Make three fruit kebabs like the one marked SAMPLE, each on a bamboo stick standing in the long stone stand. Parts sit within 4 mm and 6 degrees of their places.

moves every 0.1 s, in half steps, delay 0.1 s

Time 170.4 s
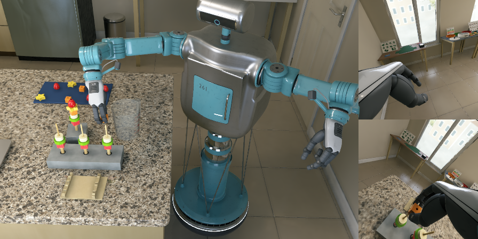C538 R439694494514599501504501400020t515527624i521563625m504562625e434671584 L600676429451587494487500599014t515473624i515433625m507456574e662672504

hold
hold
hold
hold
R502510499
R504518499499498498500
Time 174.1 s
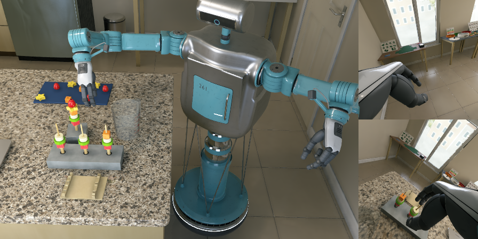C538 R424687516514599499503499400049t515515625i521579625m504579626e428671602 L600676429451587494487500599014t515473624i515433625m507456574e662672504

R439510590502502499500
R438516589
R438518589
R438524589
R438528589501502502500
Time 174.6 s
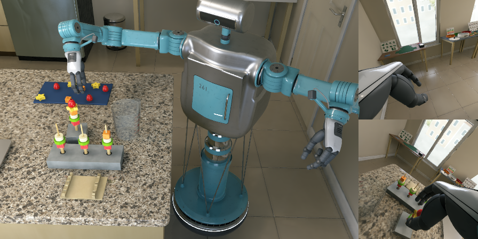C538 R408690539515599500502499400049t515515625i521579625m504579626e427674620 L600676429451587494487500599014t515473624i515433625m507456574e662672504

R439532586
R441536585500502500500
R442540583
R444546582502502499500
R445550579
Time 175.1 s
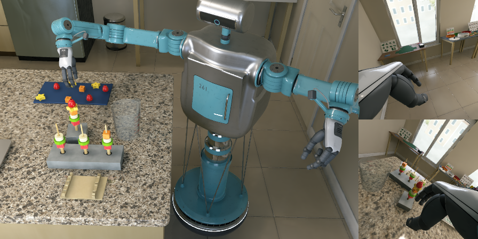C538 R392699562515599499501499400049t515515625i521579625m504579626e429677634 L600676429451587494487500599014t515473624i515433625m507456574e662672504

R446556577
R449564573501502502500
R453572568
R460582558e503512507
R467588547e502512499
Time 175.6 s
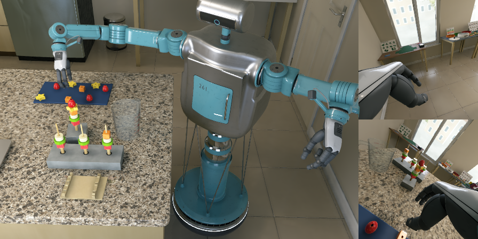C538 R379714582514599499499499400049t515515625i521579625m504579626e430680639 L600676429451587494487500599014t515473624i515433625m507456574e662672504

R477580530
R489566515
R496542506
R499520503500502500500
R500506500
